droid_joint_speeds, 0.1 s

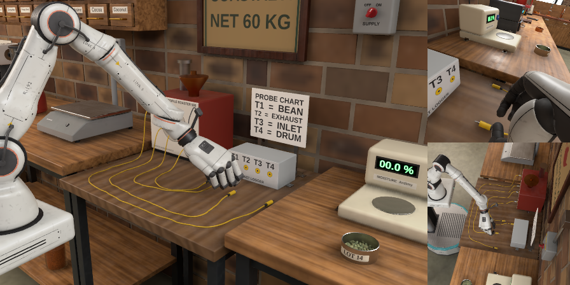R joints 21 23 115 -84 35 136, 615 -316 47, 40 -4 -92, -7 -100 1, 3, tips 24 49 154, 26 85 157, 9 61 105, -14 58 93, -31 55 84. Torso joints 514. Camera -430 -994 580, 78 55 -30, 57 -82 0

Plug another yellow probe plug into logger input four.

[0.00, 0.04, 0.01, -0.08, -0.02, 0.10, 0.98, 0.000, 0.000, 0.000, 0.000, 0.000, 0.000, 0.000, 0.000, 0.000, 0.001, -0.010, 0.008, 0.000, 0.000, 0.000, 0.000]
